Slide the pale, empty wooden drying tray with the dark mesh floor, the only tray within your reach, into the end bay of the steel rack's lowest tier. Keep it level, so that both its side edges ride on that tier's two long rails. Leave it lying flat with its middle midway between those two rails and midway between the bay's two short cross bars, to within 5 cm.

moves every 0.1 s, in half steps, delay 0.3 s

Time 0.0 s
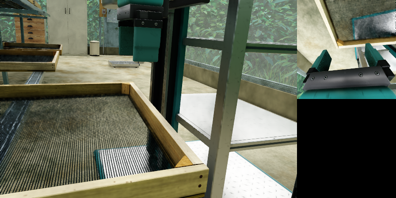C515 R496508358500600500468500595094e491390396

hold
R499516512504494500500
R498538532510484499496
R499562554518472499500
R500574568522464499497
R501578578524458497500
R503578586524452493497
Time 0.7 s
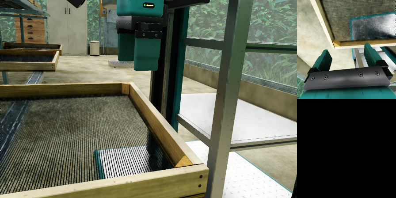C515 R495513362500600505461496592090e491392395

R510576594525446490500
R514568595525442488497
R518560593525440484500
R521550585523440483497
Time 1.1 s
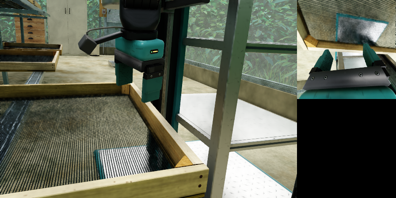C515 R496529379499598521434483573084e493404389

R527540579519438483500
R530530572517438481500
R532520558515442481500
R533514548513444481496
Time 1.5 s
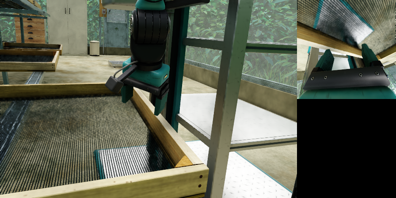C515 R500542397496593537408483534078e498416385

R532508536509450483500
R530508526505458486500
R521506515504472492500
R510502507502488496500
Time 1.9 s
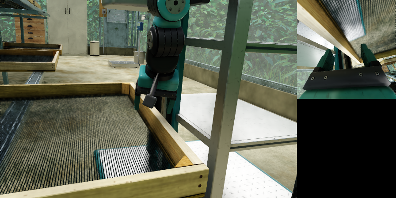C515 R506546409491589544400494492074e508422386

hold
hold
R500502502
R499518510500500500500
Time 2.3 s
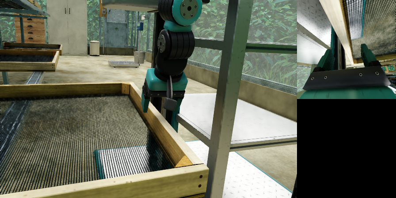C515 R510546412489589544403500476074e515424388

R499536520500500500490
R497544524
R495544524500500500486
R495536520
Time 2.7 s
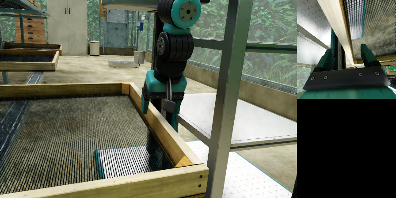C515 R510549413489589544403500476072e515425388

R497522512
R498510506
hold
hold
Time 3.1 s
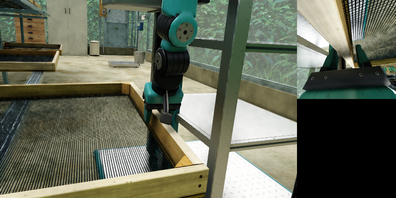C515 R509557418489589544403500476050e517434387

R500500498500500500460
R500500498500500500460
R500500500500500500460
R500500500500500500477
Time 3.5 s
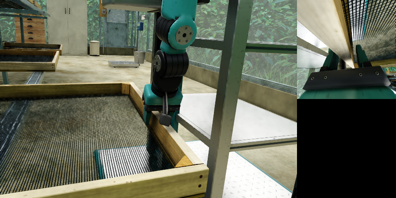C515 R509558418489589544403500476050e517436387

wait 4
R490500499
R476500495
R449500491
R423500487
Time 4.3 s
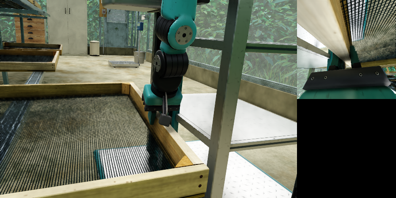C515 R509558418489589544403500476021e517436387

R403498482
R393498480
R386498477
R380496475
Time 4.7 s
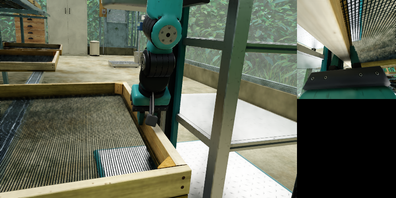C515 R499558416489589544403500476021e509436384

R382496477
R389496479
R401496480
R413496481
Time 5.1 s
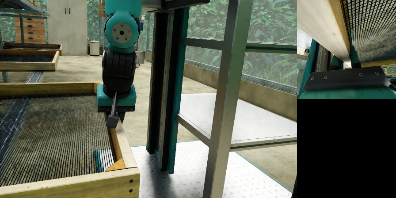C515 R476558412489589544403500476021e487436380

R435496486
R457494489
R476494493
hold
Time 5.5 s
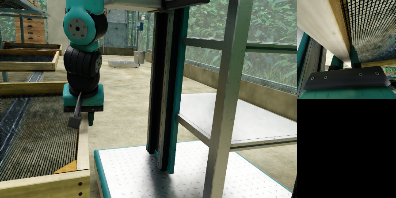C515 R458558408489589544403500475021e467436381

hold
hold
R500496498500502500529
hold
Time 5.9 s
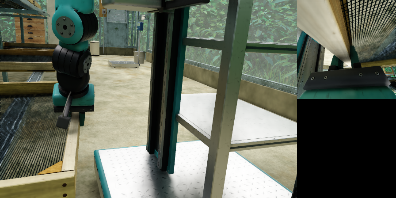C515 R454558407489589544403500476021e463436382

hold
R500498500
R500496500500500500512
R504480492
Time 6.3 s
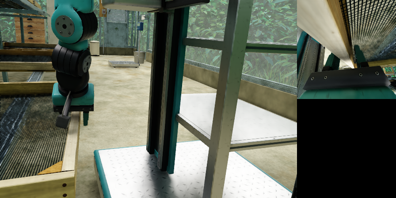C515 R453558407489589544403500476050e462436382

R507460480500500500512
R512434467
R516418461
R526408460
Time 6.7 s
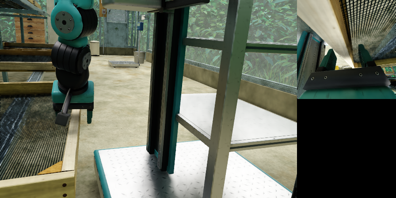C515 R454555406489589544403500476072e463434382

R532412464
R532428472
R529446480
R517470491
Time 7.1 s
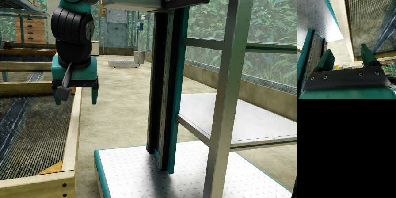C515 R458538398489589544403500476074e467419384

hold
hold
hold
hold
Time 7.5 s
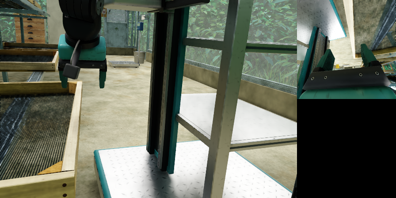C515 R463529395489589544403500476074e473408387

hold
hold
hold
hold
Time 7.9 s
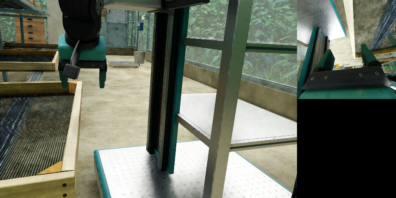C515 R463529395489589544403500476074e473408387

hold
hold
hold
hold
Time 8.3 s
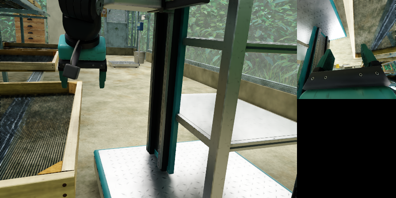C515 R463529395489589544403500476074e473408387

done
